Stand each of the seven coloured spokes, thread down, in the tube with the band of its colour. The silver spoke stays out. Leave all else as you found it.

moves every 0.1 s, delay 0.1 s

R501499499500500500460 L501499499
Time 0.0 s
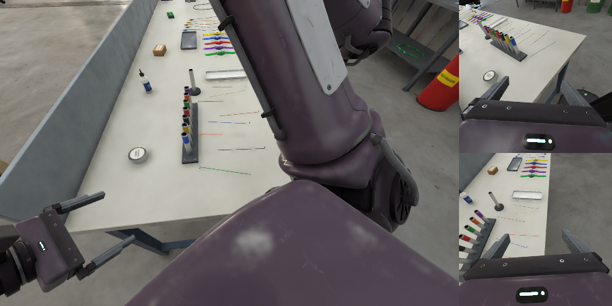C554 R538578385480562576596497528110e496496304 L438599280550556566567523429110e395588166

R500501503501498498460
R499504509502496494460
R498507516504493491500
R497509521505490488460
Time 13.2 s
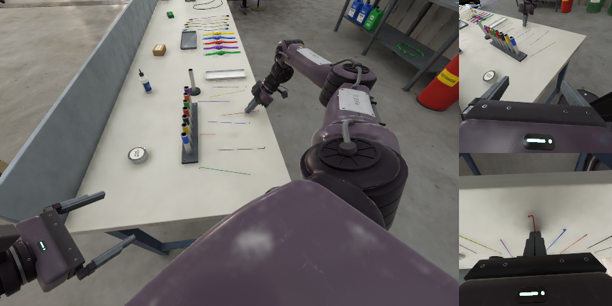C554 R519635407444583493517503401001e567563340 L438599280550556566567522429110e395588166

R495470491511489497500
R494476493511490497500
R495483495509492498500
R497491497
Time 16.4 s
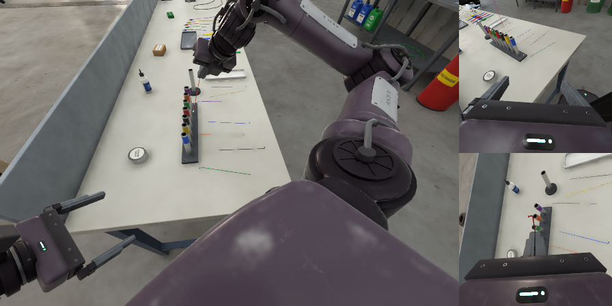C554 R475580386450575543586540531001e576552336 L438599280550556566567523429110e395588166

R484490492513488497500
R485491493513488497500
R485492493513487498500
R486494494513487497500e499498501
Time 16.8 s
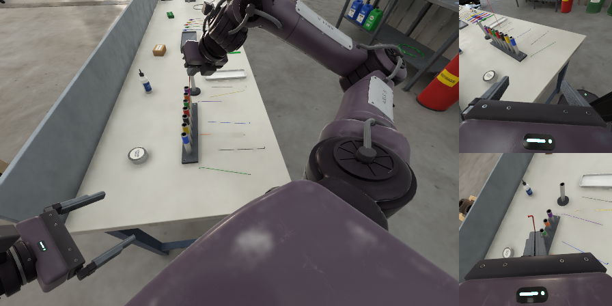C554 R468576383445568548580528553001e574552338 L438599280550556566567523429110e395588166

R488495494513488497500
R488495494513488498500
R490497495512488497500
R492498496510490497500
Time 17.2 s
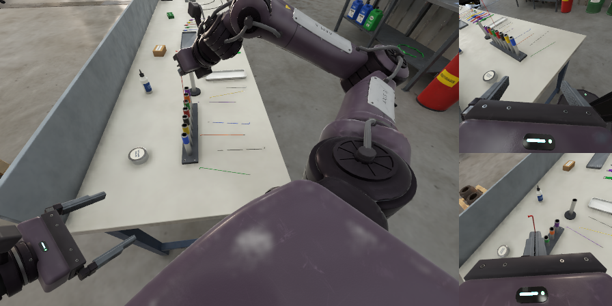C554 R462574381438561549569512572001e575553337 L438599280550556566567523429110e395588166

R494499497508492498500
R497499498506495499500
R499499498504497500500
R500499498502498500500
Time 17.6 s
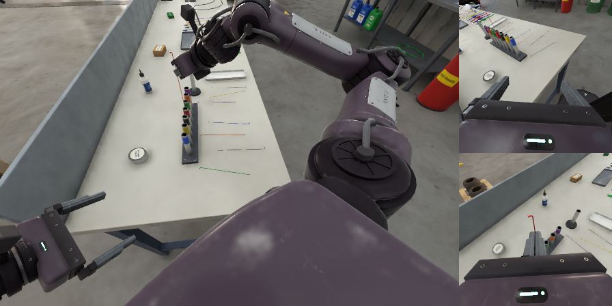C554 R459574380435558549561501579001e576553337 L438599280550556566567523429110e395588166

hold
hold
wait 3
R501498499
hold
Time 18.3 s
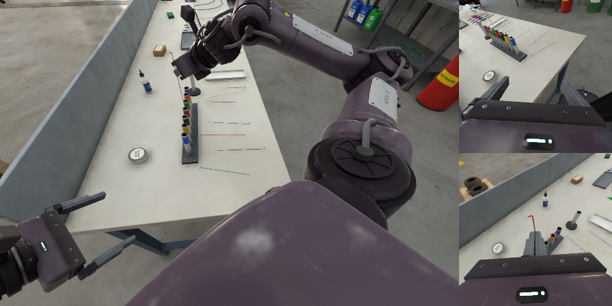C554 R459574380434557549560500580001e576553336 L438599280550556566567523429110e395588166

hold
R500499499
hold
R500502500
R500508501
R500510500
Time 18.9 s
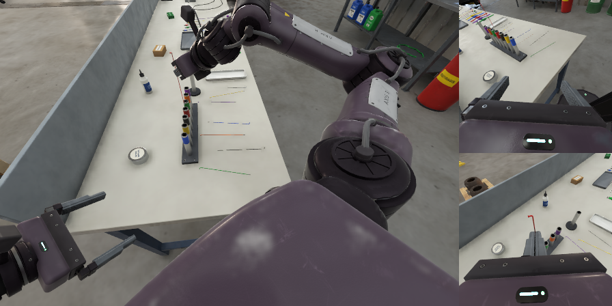C554 R459575381434557549560500580001e576553336 L438599280550556566567523429110e395588166

R500508499
R501507499
R501507499
R501511498
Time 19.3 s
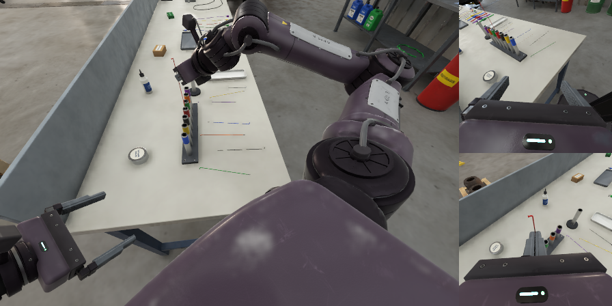C554 R459579381434557549560500580001e577553336 L438599280550556566567523429110e395588166

R500518498
R500527499
R501535499
R501538499
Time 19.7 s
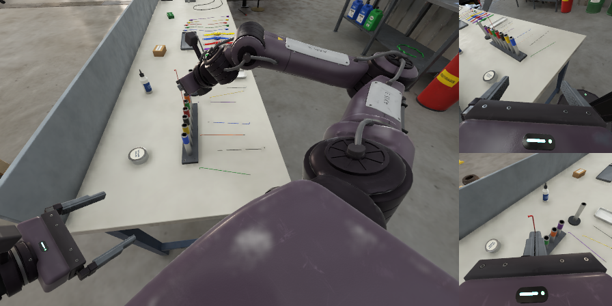C554 R459589381434558549560500580001e579554335 L438599280550556566567523429110e395588166

R501537499
R501529499
R500516499
R500506499
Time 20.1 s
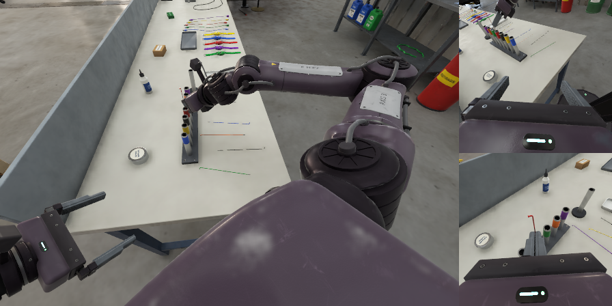C554 R459604381434558549560500580001e580556334 L438599280550556566567523429110e395588166

hold
hold
hold
R500499498500500500515
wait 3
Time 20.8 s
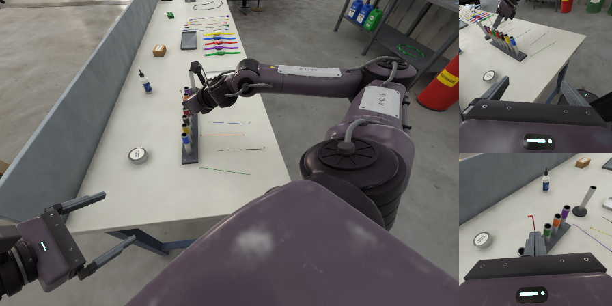C554 R459605381434557549560500580001e580556334 L438599280550556566567523429110e395588166

hold
hold
hold
hold
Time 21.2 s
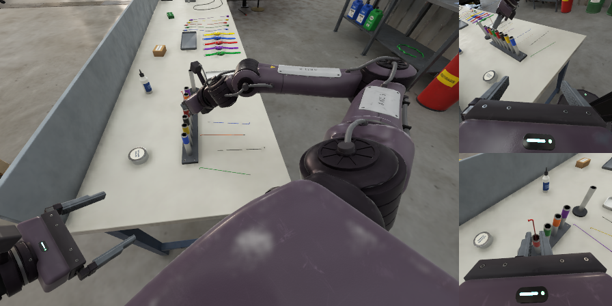C554 R459605381434557549560500580016e580556334 L438599280550556566567523429110e395588166

R509495493499498496500
R518491486497496492500
R521492478495495489500
R521497472494493486500
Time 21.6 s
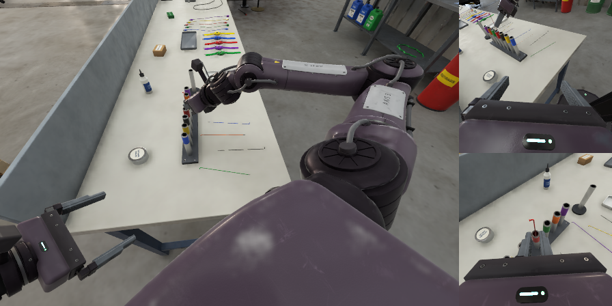C554 R463603378436562546557499582016e582555332 L438599280550556566567523429110e395588166

R518503473494492484500
R513509476493493483500
R509514475493492483500
R507519474493492484500e475505516
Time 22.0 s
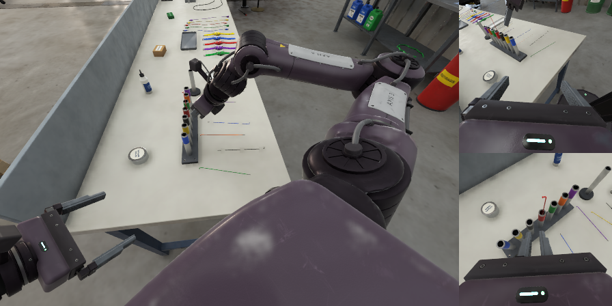C554 R470604367448579533548495588016e579554334 L438599280550556566567523429110e395588166

R505523471493493484500e474506516
R505525468493492484500e469505516
R505528466493492484500e468501515
R506529466494493484500e468497514
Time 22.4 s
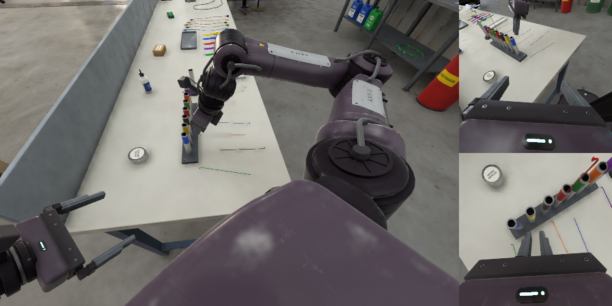C554 R473614355466592518535495594016e569556340 L438599280550556566567523429110e395588166

R509529465494493484500e469494512
R512527466494493485500e471491510
R513522472494494487500e477490507
R512516479495495490500e482492505
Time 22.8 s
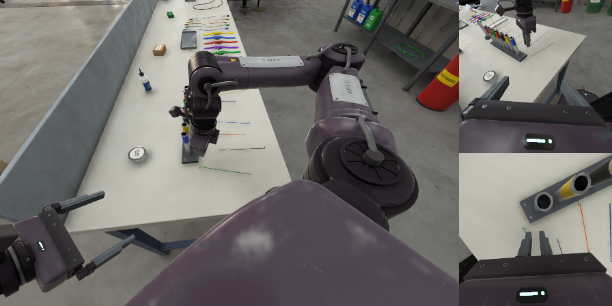C554 R477627340488599506523497597016e557553345 L438599280550556566567523429110e395588166

R509510486497496493500e487495503
R507506492498498496500e492496501
R504502496499499498500
hold
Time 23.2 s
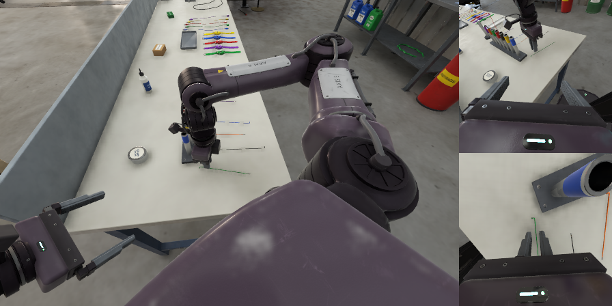C554 R481632333499600500518500598016e551550347 L438598280550556566567523429110e395588166

hold
hold
R500506500e498499501
R501513500e495497500
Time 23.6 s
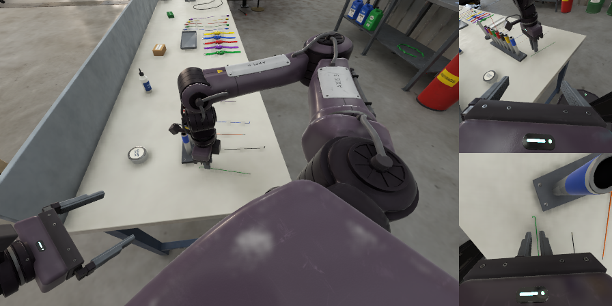C554 R481632333500600500517500599016e551550347 L438598280550556566567523429110e395588166

R501513499e497496501
R501510500e496497500
R500507500e495498500
R500505499e495499500
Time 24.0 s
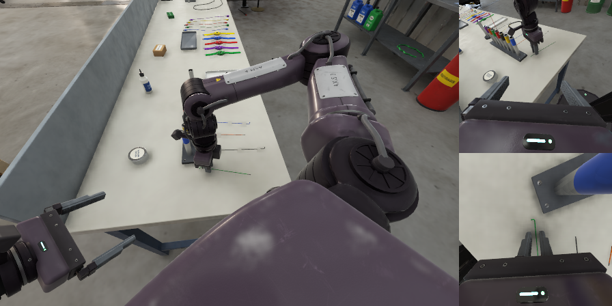C554 R481638333500600500517500599016e550549347 L438599280550556566567523429110e395588166

R500502499
hold
hold
hold
R501501499500500500485
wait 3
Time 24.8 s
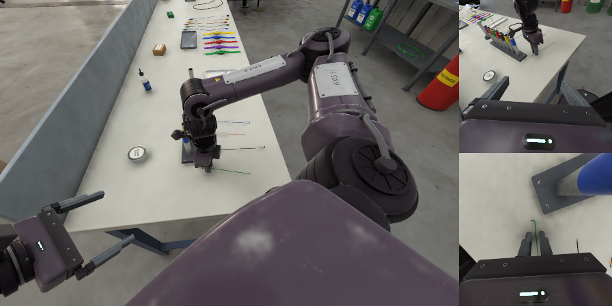C554 R481638333500600500517500599016e549548347 L438598280550556566567523429110e395588166

hold
hold
hold
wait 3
R500488504498500502500e505490498
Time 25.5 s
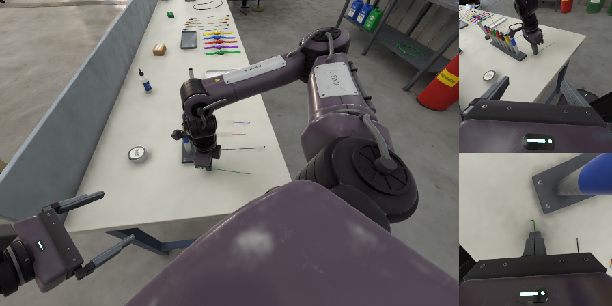C554 R481638333500600500517500599001e549548347 L438598280550556566567523429110e395588167

R499475508496500505500e514481495
R498467511494499509500e526484492
R499467512491499512500e535496490
R499471512491500512500e531503490
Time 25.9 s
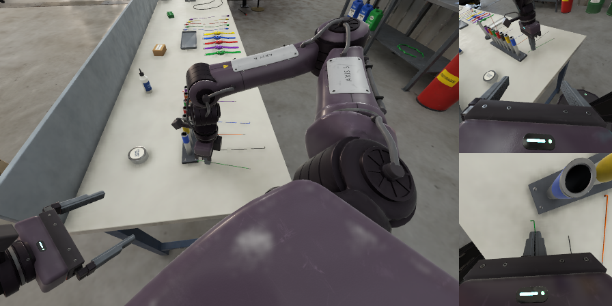C554 R480630337492600494516507598001e557543345 L438598280551556566567523429110e395588166

R498478511493500509500e519502493
R498488506497500505500
hold
R500499499500500500500
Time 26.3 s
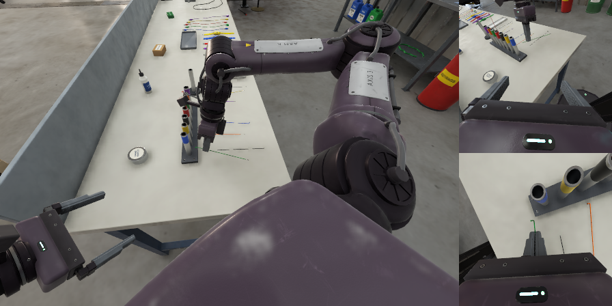C554 R479620341479596485514519597001e566544341 L438599280550556566567523429110e395588166

hold
R501498500500500501500
R500491504498500504500
R498483510495501507500
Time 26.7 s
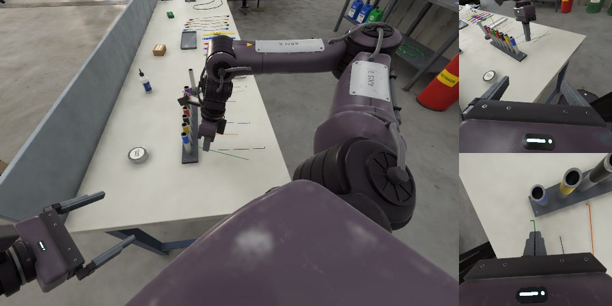C554 R479620342478596484514519597001e567544341 L438599280550556566567523429110e395588166

R497474517494501511500
R495468522493502514500
R494466526493502515500
R494466528494502516500
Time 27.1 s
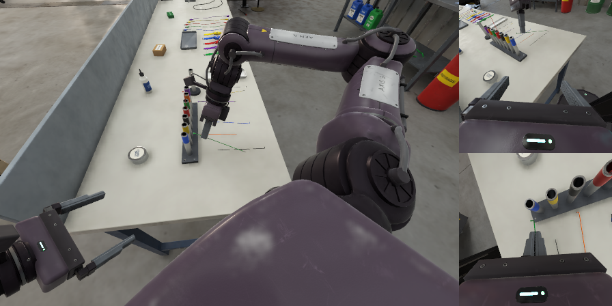C554 R478610349463590477512530595001e573545338 L438599280550556566567523429110e395588166

R494467528495503516500
R493467529497504516500
R492467530498504516500
R492469530499504516500
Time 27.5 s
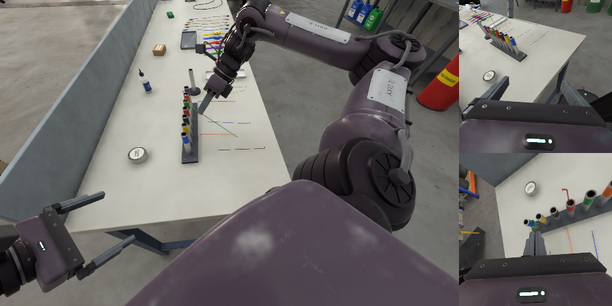C554 R475595362441576473508539592001e577547336 L438599280550556566567523429110e395588166

R491470530500504516500
R491471530501504517500
R490473528503504517500
R490475526504504517500
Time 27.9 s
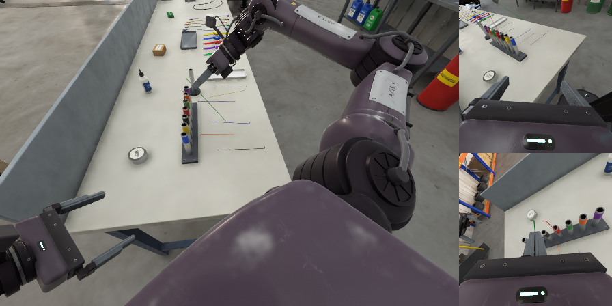C554 R471582376423559476503540591001e577547335 L438599280550556566567523429110e395588166

R490477523505503517500
R490480520506503516500
R489483516507503516500
R489485513508503516500
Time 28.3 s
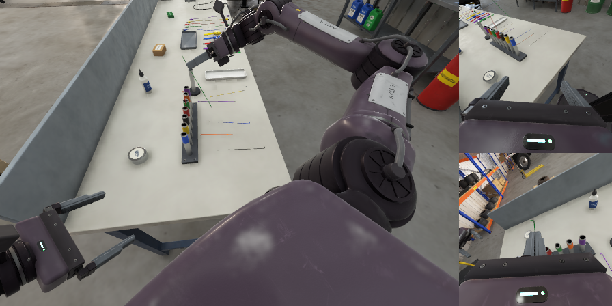C554 R466572387409539484498533594001e578549335 L438599280550556566567523429110e395588166

R490488509509502515500
R490491506510501515500
R489495503511500515500
R490497499511500514500
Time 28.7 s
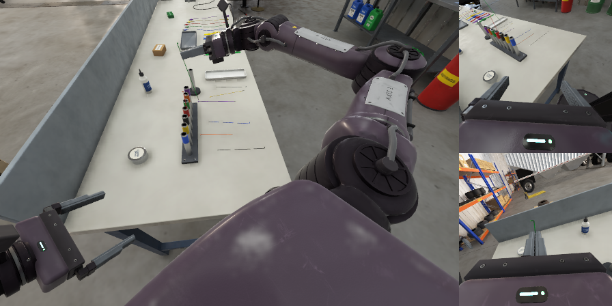C554 R462567393402519490494519598001e579551334 L438599280550556566567523429110e395588166

R492499497509500511500
R494500496507500509500e494501505
R496500496506500506500e494499504
R497500496504499504500
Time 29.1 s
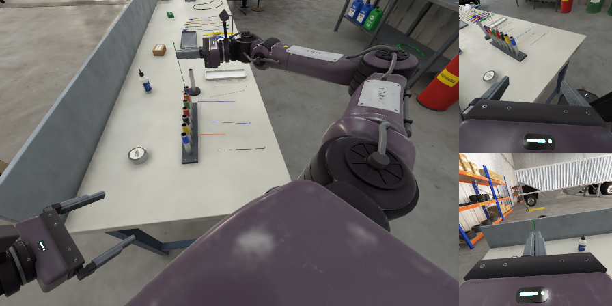C554 R458567393400503491491504600001e578553335 L438599280550556566567523429110e395588166

hold
R499500498500500501500
R500498499
hold
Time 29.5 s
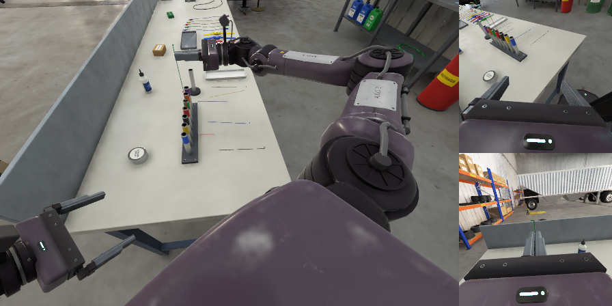C554 R457568392400500491491500600001e577553336 L438599280550556566567523429110e395588166

hold
hold
R500504499
R500509500
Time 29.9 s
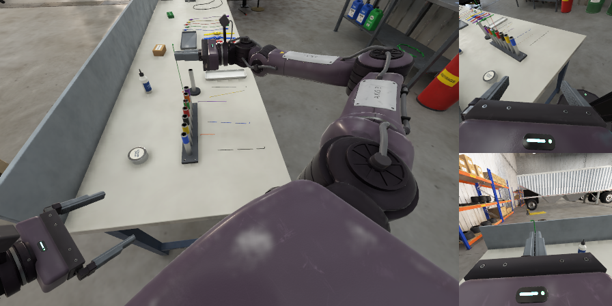C554 R457568392400499491491500600001e577553336 L438599280550556566567523429110e395588166

R500510500
R500508499
R500506498
R500507498
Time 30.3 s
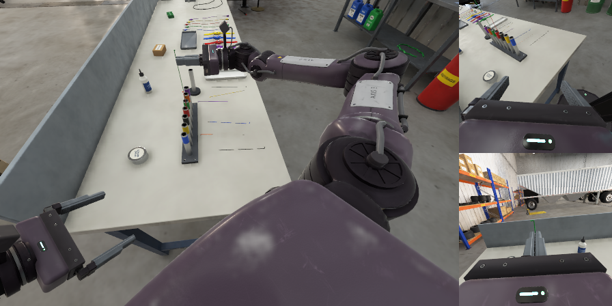C554 R457572393400499491491500600001e576553336 L438599280550556566567523429110e395588166

R500514498
R500522498
R500532499
R500537499
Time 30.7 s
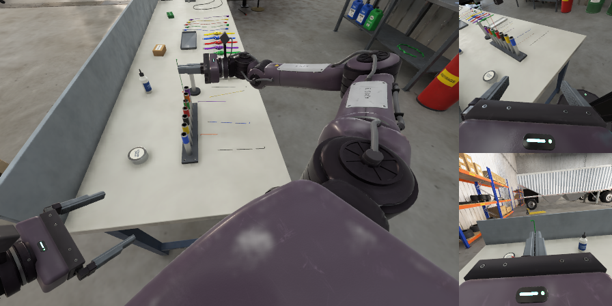C554 R457580393400499491491500600001e574555337 L438599280550556566567523429110e395588166

R500538498
R500534498
R501522498
R501510498
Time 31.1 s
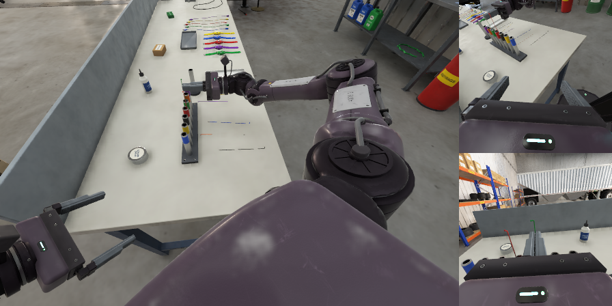C554 R457596392400500491491500600001e569560340 L438599280550556566567523429110e395588166

R500503498
hold
hold
R500499499501500500515
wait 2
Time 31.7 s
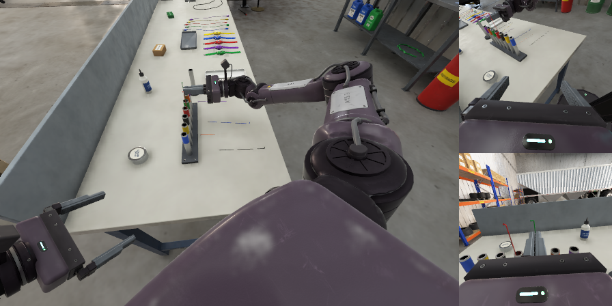C554 R457598393400499491491500600001e568561340 L438599280550556566567523429110e395588166

hold
hold
hold
hold
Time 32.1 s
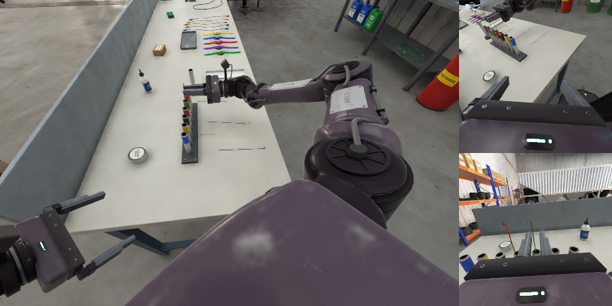C554 R457598393400499491491499600016e568561340 L438599280550556566567523429110e395588166

hold
R513499497500500497500
R528501496500501493500
R540503491501501490500
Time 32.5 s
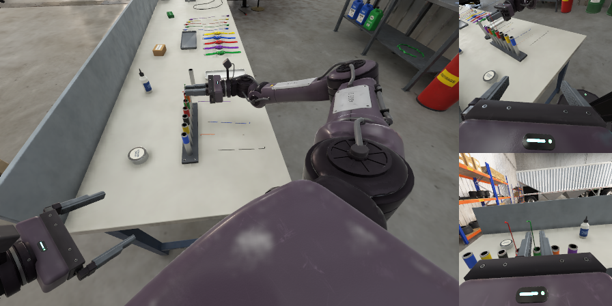C554 R461598392400503491491500600016e570560339 L438599280551556566567522429110e396588166

R545506484501501487500
R546509478501501486500
R545512475501500487500
R544514473501500488500
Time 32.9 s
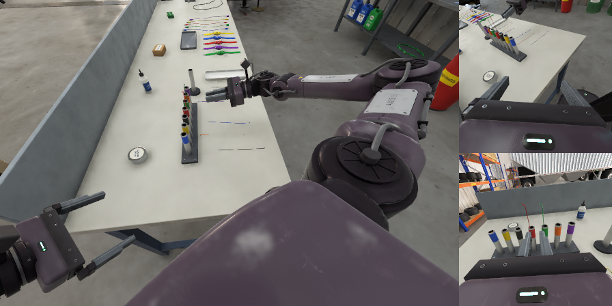C554 R481602385403521493493500600016e587554328 L438599280550556566567523429110e395588166

R543515472501500488500e527497468
R542516472501500488500
R541518471501500488500
R540521470501500487500
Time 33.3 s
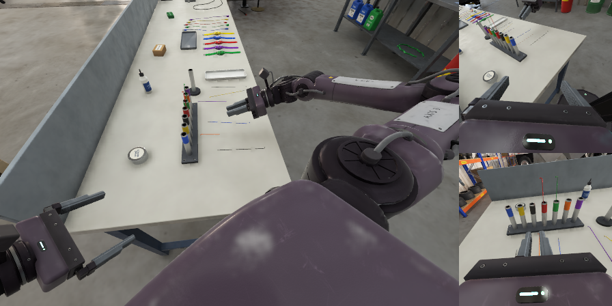C554 R500609373408538495494500600016e599552312 L438599280550556566567523429110e395588166

R537523470501500486500
R533526471501500485500e509487479
R529529473501501484500
R520528479501501486500
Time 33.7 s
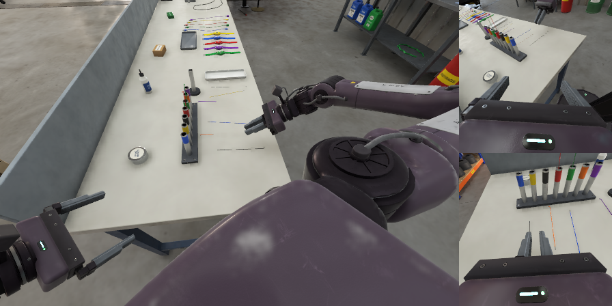C554 R515621360418557496495500600016e605546300 L438599280550556566567523429110e395588166

R510523487501500489500
R503516494500500491500
R500511497500500494500
R499505498
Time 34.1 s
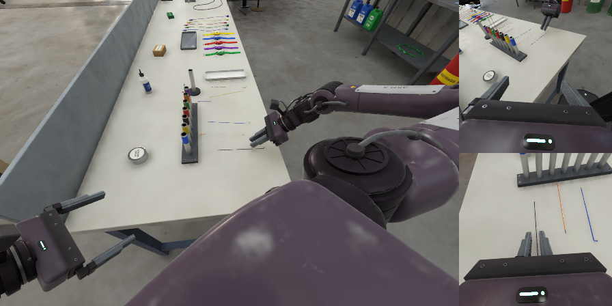C554 R519630356428570497496500600016e605542299 L438599280550556566567523429110e395588166

hold
hold
hold
R500506500
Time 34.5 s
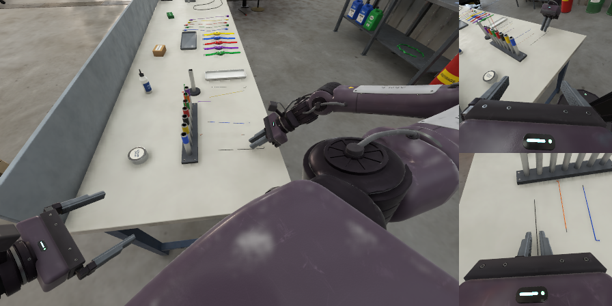C554 R519631355429570497496500600016e604542300 L438599280550556566567523429110e395588166

R499512500
R499512499
R500510499
R500507499
